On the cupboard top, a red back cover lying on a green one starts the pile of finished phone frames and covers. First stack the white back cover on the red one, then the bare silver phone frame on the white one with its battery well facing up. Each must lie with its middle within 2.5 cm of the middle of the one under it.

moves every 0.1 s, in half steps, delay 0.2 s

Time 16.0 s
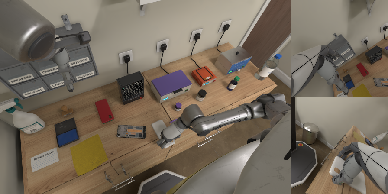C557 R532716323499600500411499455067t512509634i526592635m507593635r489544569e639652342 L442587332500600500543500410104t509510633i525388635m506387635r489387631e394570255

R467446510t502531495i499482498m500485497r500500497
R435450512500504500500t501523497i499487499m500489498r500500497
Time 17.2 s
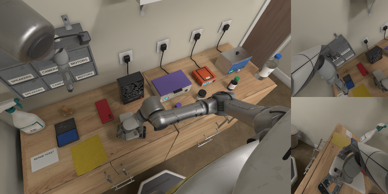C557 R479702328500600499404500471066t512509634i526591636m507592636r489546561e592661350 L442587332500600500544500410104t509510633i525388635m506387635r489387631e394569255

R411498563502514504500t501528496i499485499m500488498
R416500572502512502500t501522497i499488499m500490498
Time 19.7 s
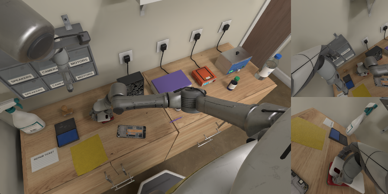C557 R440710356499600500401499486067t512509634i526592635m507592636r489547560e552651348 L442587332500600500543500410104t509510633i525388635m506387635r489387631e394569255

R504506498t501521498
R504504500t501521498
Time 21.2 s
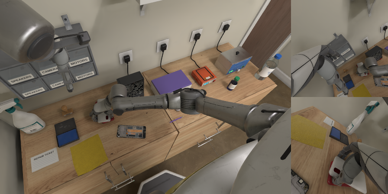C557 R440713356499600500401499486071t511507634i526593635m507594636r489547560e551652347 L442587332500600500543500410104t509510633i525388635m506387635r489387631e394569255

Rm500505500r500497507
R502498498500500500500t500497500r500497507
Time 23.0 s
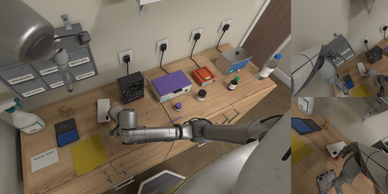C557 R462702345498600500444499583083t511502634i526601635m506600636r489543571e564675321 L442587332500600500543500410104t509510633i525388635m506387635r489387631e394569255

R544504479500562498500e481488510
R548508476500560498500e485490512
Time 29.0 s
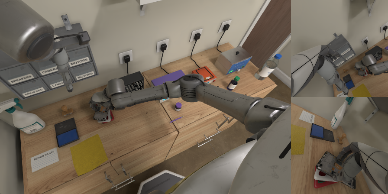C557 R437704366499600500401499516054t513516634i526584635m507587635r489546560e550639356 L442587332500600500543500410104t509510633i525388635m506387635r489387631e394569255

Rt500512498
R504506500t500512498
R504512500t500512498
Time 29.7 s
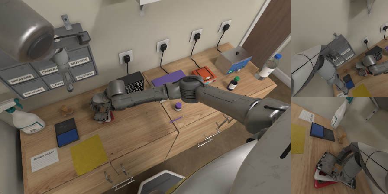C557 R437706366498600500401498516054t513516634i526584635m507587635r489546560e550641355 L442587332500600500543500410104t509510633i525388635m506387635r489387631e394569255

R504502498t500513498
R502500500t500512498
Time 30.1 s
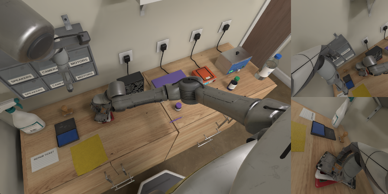C557 R437708366499600500401499515054t513516635i526584635m507587635r489546560e550641355 L442587332500600500543500410104t509510633i525388635m506387635r489387631e394569255

Rt500513499
Rt500513499
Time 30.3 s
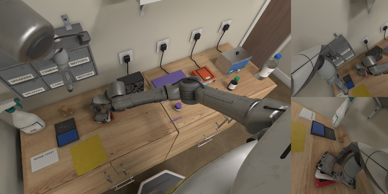C557 R437708366499600500401499515054t513516634i526584635m507587635r489546560e550641354 L442587332500600500543500410104t509510633i525388635m506387635r489387631e394569255

R504498498t500512499
Rt500507499i499499500m500498499r500499502
Rt499496500i500507501m500505500r500497506
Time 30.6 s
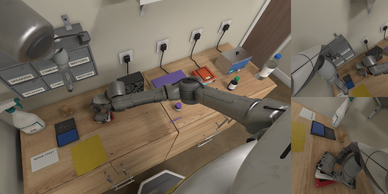C557 R437708366499600500401499515054t513516634i526584635m507587635r489546560e550641354 L442587332500600500543500410104t509510633i525388635m506387635r489387631e394569255

Rt498489499i500513500m500510500r500499508
Rt498487500i500512500m500510501r500500508
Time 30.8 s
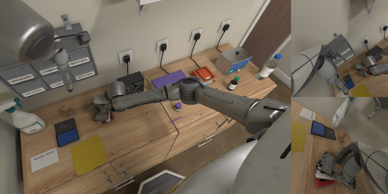C557 R437709366499600500401499515054t513516634i526585635m507588635r489545561e550641354 L442587332500600500543500410104t509510633i525388635m506387635r489387631e394569255

Rt499492499m500506500r500500506
hold
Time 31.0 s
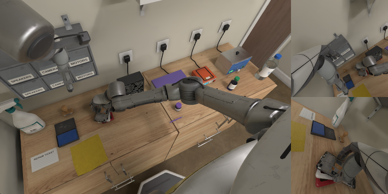C557 R437708366499600500401499515068t512510634i526594636m507594635r489544567e550641354 L442587332500600500543500410104t509510633i525388635m506387635r489387631e394569255

hold
R504496500
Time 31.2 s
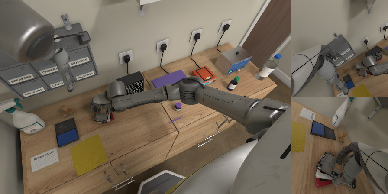C557 R437708366499600500401499515077t511505634i526597636m507598636r489544571e550641354 L442587332500600500543500410104t509510633i525388635m506387635r489387631e394569255

R504484500
R510468497
R527456487
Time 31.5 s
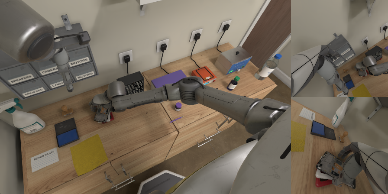C557 R437708366499600500401499515077t511505633i526597636m507598635r489544571e550641355 L442587332500600500543500410104t509510633i525388635m506387635r489387631e394569255

R547452474
R572456465
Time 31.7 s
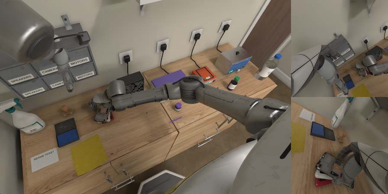C557 R438705366498600500401498515077t511505633i526597636m507598635r489544571e551641356 L442587332500600500543500410104t509510633i525388635m506387635r489387631e394569255

R590464457
R595472453e583508522
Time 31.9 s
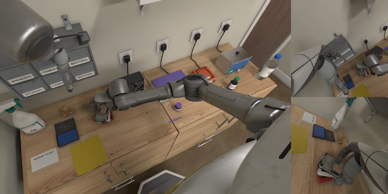C557 R442700364498600501401498515077t511505633i526597636m507598635r489544572e556641359 L442587332500600500543500410104t509510633i525388635m506387635r489387631e394569255

R595476451
R587480455
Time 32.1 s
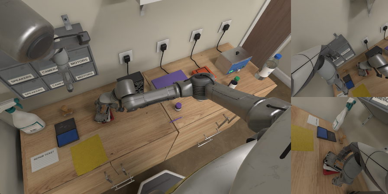C557 R451696359498600501401498516077t511505633i526597636m507598635r489544572e566642361 L442587332500600500543500410104t509510633i525388635m506387635r489387631e394569255

R578484461
R559488471
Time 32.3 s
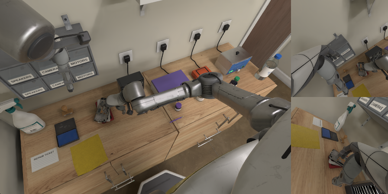C557 R459694356497600501401497516077t511505633i526597636m507598635r489544572e575643363 L442587332500600500543500410104t509510633i525388635m506387635r489387631e394569255

R542492479
R523496489
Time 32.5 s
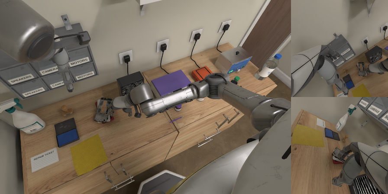C557 R469692350497600501401497516077t511505633i526597636m507598635r489544572e582645364 L442587332500600500543500410104t509510633i525388635m506387635r489387631e394569255

hold
R502498498
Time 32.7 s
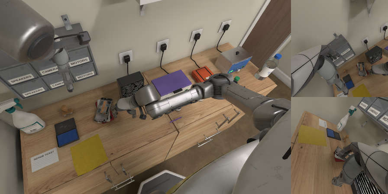C557 R474691348498600501401498516077t511505633i526597636m507598635r489544572e586645364 L442587332500600500543500410104t509510633i525388635m506387635r489387631e394569255

hold
hold
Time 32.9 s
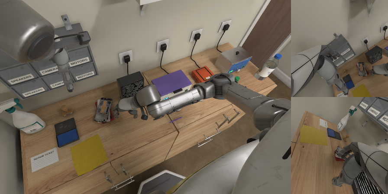C557 R475691348498600501401498515077t511505633i526597636m507598635r489544572e587645364 L442587332500600500543500410104t509510633i525388635m506387635r489387631e394569255

hold
hold
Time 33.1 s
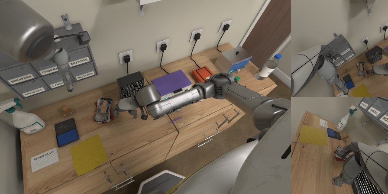C557 R475691348498600500401498515077t511505633i526597636m507598635r489544572e587645364 L442587332500600500543500410104t509510633i525388635m506387635r489387631e394569255

hold
hold
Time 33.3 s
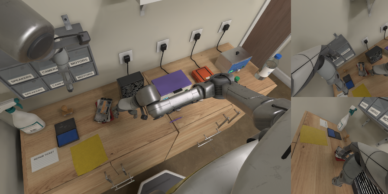C557 R475691348499600500401498515077t511505633i526597636m507598635r489544572e587645364 L442587332500600500543500410104t509510633i525388635m506387635r489387631e394569255

hold
hold
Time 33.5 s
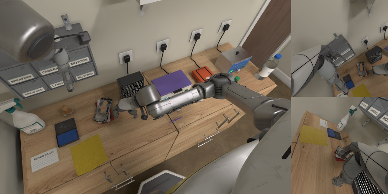C557 R475691348499600500401499515077t511505633i526597636m507598635r489544572e587645364 L442587332500600500543500410104t509510633i525388635m506387635r489387631e394569255

hold
hold
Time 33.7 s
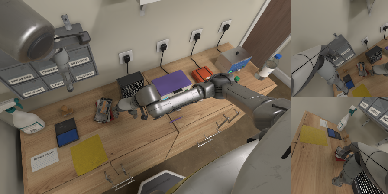C557 R475691348499600500401499515077t511505633i526597636m507598635r489544572e587645364 L442587332500600500543500410104t509510633i525388635m506387635r489387631e394569255

done
